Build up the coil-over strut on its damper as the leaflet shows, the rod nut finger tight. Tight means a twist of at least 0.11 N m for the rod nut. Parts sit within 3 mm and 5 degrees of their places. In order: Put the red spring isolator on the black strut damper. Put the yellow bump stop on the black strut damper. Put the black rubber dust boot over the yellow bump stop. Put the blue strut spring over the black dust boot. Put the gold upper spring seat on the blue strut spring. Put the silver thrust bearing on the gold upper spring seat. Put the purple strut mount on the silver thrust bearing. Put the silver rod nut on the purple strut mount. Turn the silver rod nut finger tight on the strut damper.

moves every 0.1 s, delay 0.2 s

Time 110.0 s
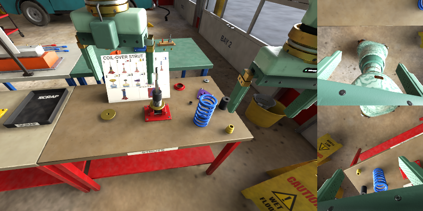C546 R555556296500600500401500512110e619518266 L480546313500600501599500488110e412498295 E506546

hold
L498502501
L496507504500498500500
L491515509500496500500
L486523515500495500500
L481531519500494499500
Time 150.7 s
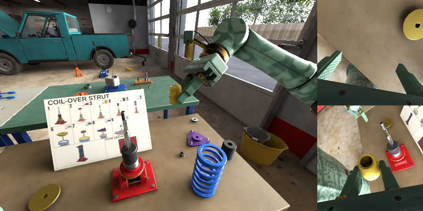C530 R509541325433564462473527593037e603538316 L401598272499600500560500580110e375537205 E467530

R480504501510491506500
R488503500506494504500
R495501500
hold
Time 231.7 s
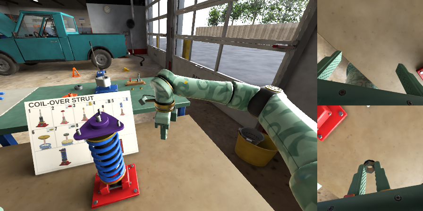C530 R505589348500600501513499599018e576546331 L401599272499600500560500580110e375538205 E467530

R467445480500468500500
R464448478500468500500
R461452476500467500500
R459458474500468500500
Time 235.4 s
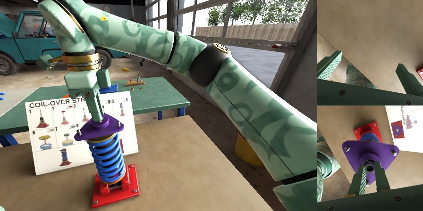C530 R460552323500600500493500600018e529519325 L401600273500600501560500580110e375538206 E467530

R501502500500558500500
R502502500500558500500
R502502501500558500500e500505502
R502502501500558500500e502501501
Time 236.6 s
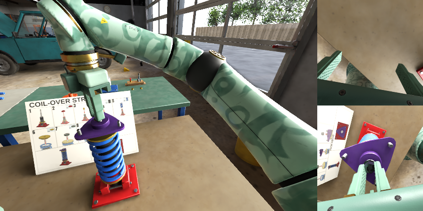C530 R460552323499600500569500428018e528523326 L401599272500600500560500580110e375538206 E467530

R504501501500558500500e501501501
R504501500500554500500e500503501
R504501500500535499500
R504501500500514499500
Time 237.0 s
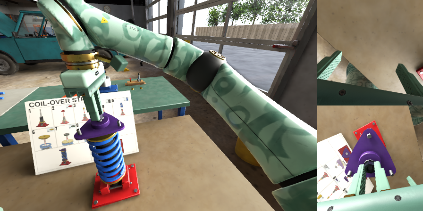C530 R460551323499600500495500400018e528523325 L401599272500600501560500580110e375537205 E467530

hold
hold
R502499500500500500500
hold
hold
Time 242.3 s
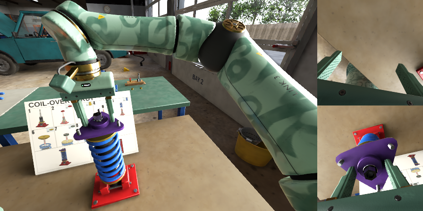C530 R460557323500600500403500474058e532509321 L401599272499600500560500580110e375538205 E467530

R501499500500500500460
R501499500500500500460
R500499500500500500460
R500499500500500500490
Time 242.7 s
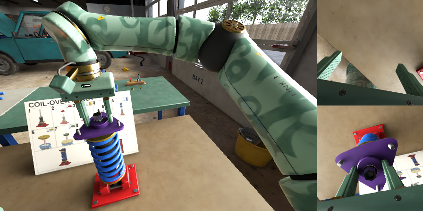C530 R460557323500600500403500474047e532510321 L401599272499600500560500580110e375538205 E467530

R500499499500500500490
R501499499500500500490
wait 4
R500499499500506500500
R500499499500510500500
R501499500500508500500
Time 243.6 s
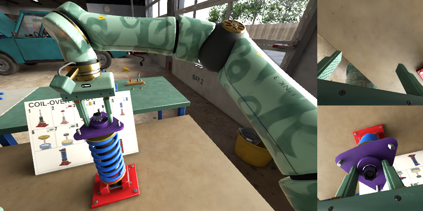C530 R460557323500600500403500474047e532510321 L401599272499600500560500580110e375538205 E467530

R501499500
hold
R500499499500500500510
hold
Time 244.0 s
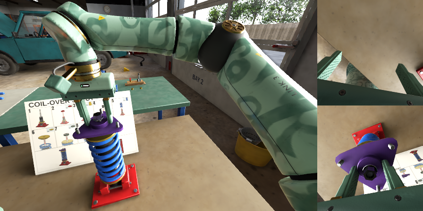C530 R460557323500600500401500484047e532510321 L401599272499600500560500580110e375538205 E467530

hold
hold
R501499500
R501493500500498500500
R501488500500495500500
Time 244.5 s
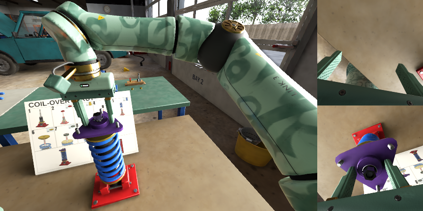C530 R460557323500600500401500484057e532510321 L401599272499600500560500580110e375538205 E467530

R501487499500493500500
R500490499500493500500
R500494499
hold
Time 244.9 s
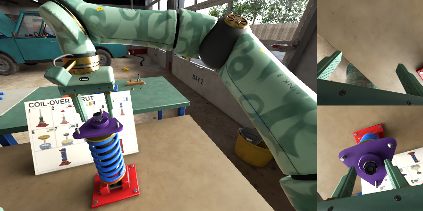C530 R460553323500600500403500477057e532508320 L401599272499600500560500580110e375538205 E467530

hold
R501499499500500500460
R500499499500500500460
R500499500500500500460
R500500500500500500478
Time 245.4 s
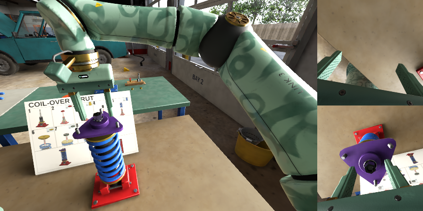C530 R460552323500600500403500475057e532507319 L401599272499600500560500580110e375538205 E467530

R501500500501503500500
R501500500501522500500
R501500500500542501500
R501500500500553501500
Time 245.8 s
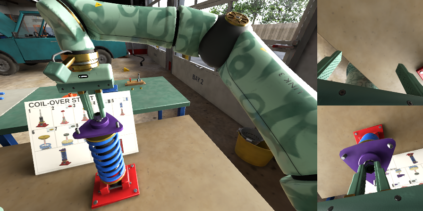C530 R460552323500600500403500476018e531507319 L401599272499600500560500580110e375538205 E467530

R500500500500554501500
R500500500500554501500e499505503
R500500500501555501500
R500500500501555501500
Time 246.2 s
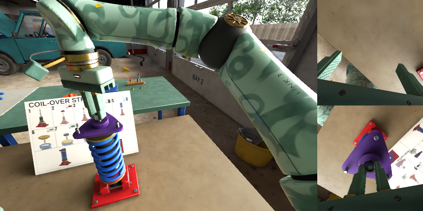C530 R460552323500600500406500533018e531508319 L401599272499600500560500580110e375538205 E467530

R500500500501555501500
R500500500501555501500
R499500500501554501500
R499500501501554501500e499508504
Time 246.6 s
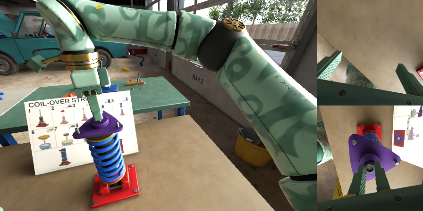C530 R460552322500600500466501594018e531509320 L401599272499600500560500580110e375538205 E467530

R499500501501555501500
R499500501501555501500
R499500501501555501500
R499500501501555501500
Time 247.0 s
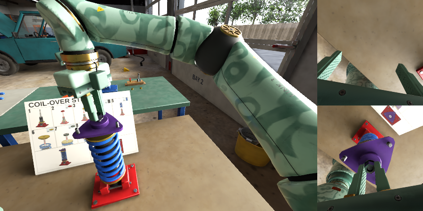C530 R460552322500600499543501590018e531512322 L401599272499600501560500580110e375538205 E467530

R500500501501555501500
R500501501501554500500
R500501501501554500500
R500501501501555500500
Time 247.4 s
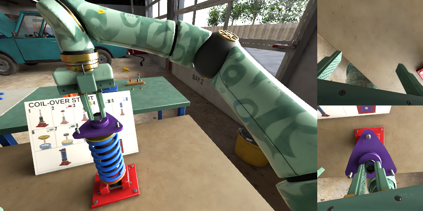C530 R460552322500600499594501533018e530514323 L401599272499600501560500580110e375538205 E467530

R500501501501555500500
R500501501501555500500e497510504 Le500500499
R500501501501555500500
R501501501501555500500
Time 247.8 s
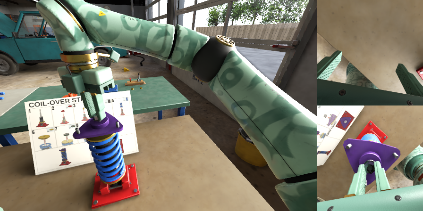C530 R460552322500600499590500457018e530516323 L401599272499600500560500580110e375538205 E467530

R501501501501554500500
R501501500501555500500
R501501500501551500500
R501501500501533500500
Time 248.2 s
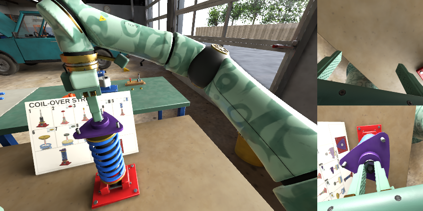C530 R460552323500600499533499406018e529520325 L401599272499600500560500580110e375538206 E467530

hold
hold
R501501500500500500500
R501499500
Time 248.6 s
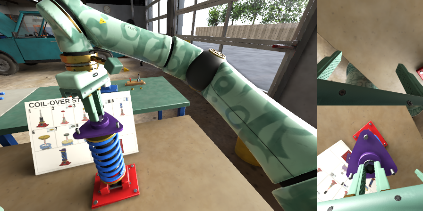C530 R460552323500600500484500401018e528522325 L401599272499600500560500580110e375538206 E467530

hold
hold
hold
R501499500500500500500
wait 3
R501499499500500500513
hold
hold
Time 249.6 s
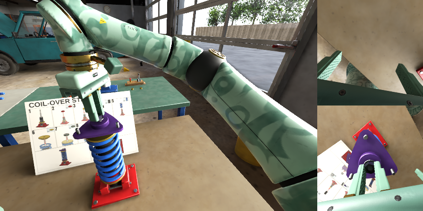C530 R460552323500600499484499401018e528522325 L401599272499600500560500580110e375538205 E467530

hold
R500500500
R500500500500485500500
R501501500500464500500
R501500500501449500500
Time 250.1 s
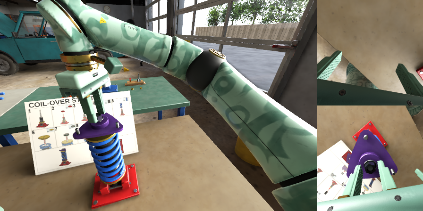C530 R460552323500600499485499401031e528522325 L401599272499600500560500580110e375538205 E467530

R501499499500445500500
R500499499500444500500
R500499500500444500500
R501499500500444500500
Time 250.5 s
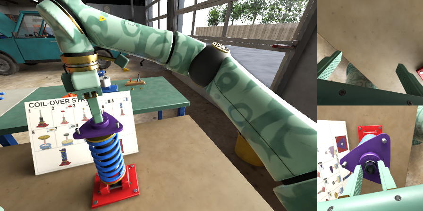C530 R460552323500600500554500416031e529519324 L401599272499600500560500580110e375538205 E467530

R501499500500445500500
R501499499500445500500
R500499499500444499500
R500499500500444499500
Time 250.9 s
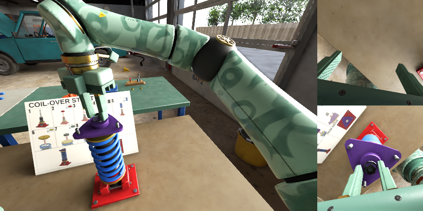C530 R460553323500600500598500480031e530516323 L401599272499600500560500580110e375538205 E467530

R500499500500444500500
R501499500500444500500e502499500
R501499499500444500500
R500500499500445500500
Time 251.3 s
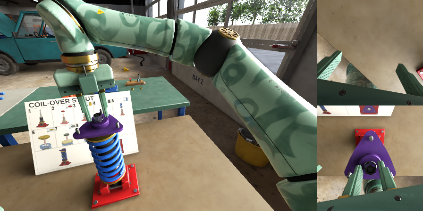C530 R460552323500600500582500558031e530513322 L401599272499600500560500580110e375538205 E467530

R500499500500445500500
R501499500500444499500
R501499500500444499500
R500500499500444500500
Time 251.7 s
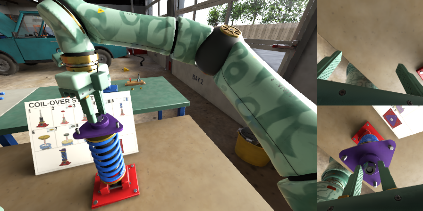C530 R460552323500600500516500599031e531512321 L401599272499600500560500580110e375538205 E467530

R500499499500444500500
R501499500500445500500
R501499500500445499500
R501500500500444499500
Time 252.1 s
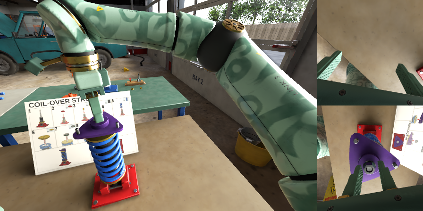C530 R460552323500600500439499579031e531509320 L401599272499600500560500580110e375538205 E467530

R500499499500444499500
R500499499500444500500
R500499499500445499500
R501499500500458499500
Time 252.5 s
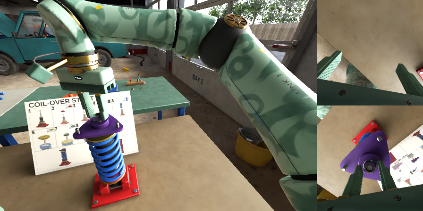C530 R460552323500600500401500511031e532508319 L401599272499600500560500580110e375538205 E467530

R500499500500480500500
R500500500500495500500
R501500499500500500469
hold
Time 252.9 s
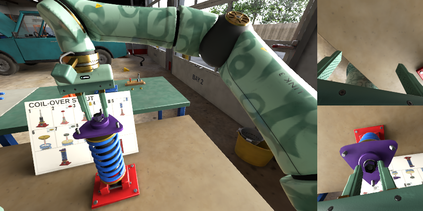C530 R460552323499600500407500464031e532507319 L401599272499600500560500580110e375538205 E467530

hold
hold
hold
R501499499500513500500
R501499499500534500500
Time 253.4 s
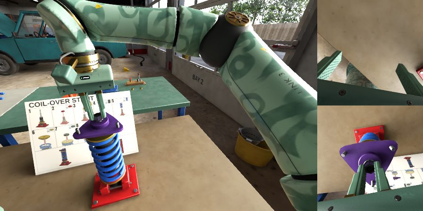C530 R460552323500600500407500464018e532507319 L401599272499600500560500580110e375538205 E467530

R501499499500549501500
R500499499500553501500
R500499499500554501500
R500499499500554501500e500507504
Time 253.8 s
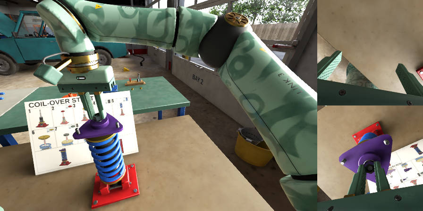C530 R460553323500600500400500495018e532507319 L401599272499600500560500580110e375538205 E467530

R500499499500554501500
R500499500500554501500
R499499500501553501500
R499499500501554501500
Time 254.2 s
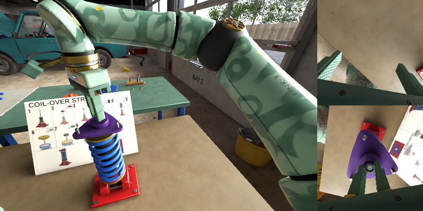C530 R460552323500600500432500573018e531509320 L401599272499600500560500580110e375538205 E467530

R499499500501554501500
R499499500501554501500
R499500501501553501500
R499500501502553501500
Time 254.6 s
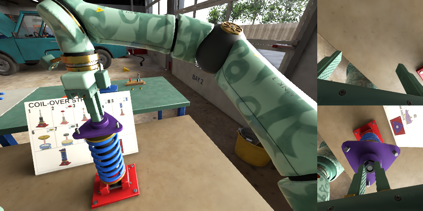C530 R460552322501600499503501600018e531511321 L401599272499600500560500580110e375538205 E467530

R499500501502554501500
R499500501502554501500
R499500502501554501500
R499500502501554501500
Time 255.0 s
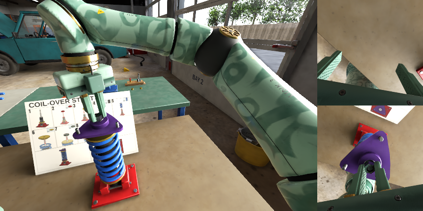C530 R460553322500600499572500569018e531512322 L401599272499600501560500580110e375538206 E467530

R499500502501554501500
R500500502501553501500e497508504
R500500502501553500500
R500500502501554500500
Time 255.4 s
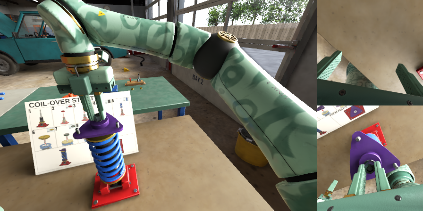C530 R460553322500600499600500499018e530514323 L401599272499600501560500580110e375538206 E467530

R500500502501554500500
R501500501501554500500
R501500501501554500500
R501500501501554500500
